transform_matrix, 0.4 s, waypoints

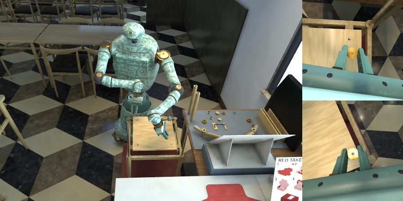R 423 107 835, 51 5 -86, 9 -100 0, 23. L 582 402 825, -6 50 -86, 99 12 0, 23. Base. Camera 1570 494 1976, -75 -17 -65, -26 97 5
right matrix: 0.858 0.094 0.506 0.423 0.082 -0.996 0.046 0.107 0.508 0.002 -0.861 0.835; gripper: 0.023
left matrix: -0.107 0.992 -0.063 0.582 0.858 0.124 0.498 0.402 0.502 -0.001 -0.865 0.825; gripper: 0.023
base: 0.000 0.000 0.000

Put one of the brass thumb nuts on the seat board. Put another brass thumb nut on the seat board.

right matrix: 0.859 0.103 0.501 0.381 0.087 -0.995 0.056 0.132 0.504 -0.004 -0.864 0.784; gripper: 0.000
left matrix: -0.377 0.901 -0.213 0.578 0.778 0.433 0.455 0.422 0.503 0.005 -0.864 0.787; gripper: 0.000
